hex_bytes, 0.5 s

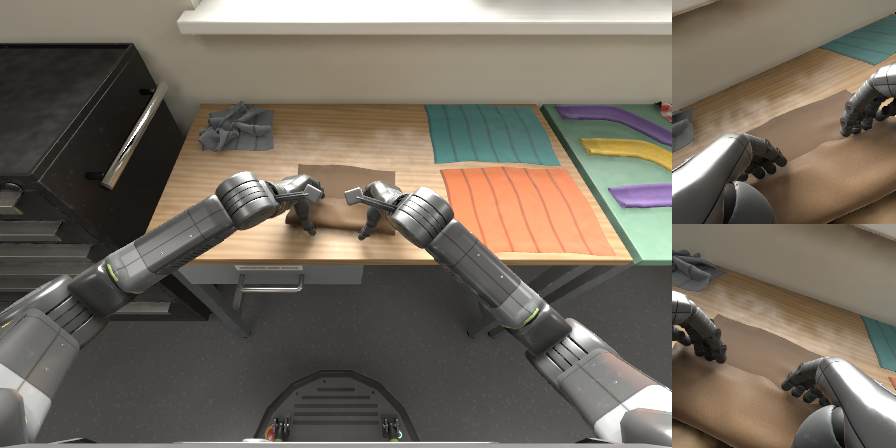R 63 533 383, -33 94 11, 13 -7 99, 82, tips 15 -1 124, 21 95 125, 4 96 125, -13 96 121, -27 95 107. L -46 534 396, 35 94 2, -12 7 -99, 82, tips 15 1 125, 21 -95 126, 4 -95 125, -12 -96 121, -28 -97 106. Base. Head 0 52. Camera 1339, 0 83 56, 100 0 0

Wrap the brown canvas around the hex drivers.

7EE8078328008008002568008008008008008008008008008008008008008008007F17FC828800800800262800800800800800800800800800800800800800800800800800800800800
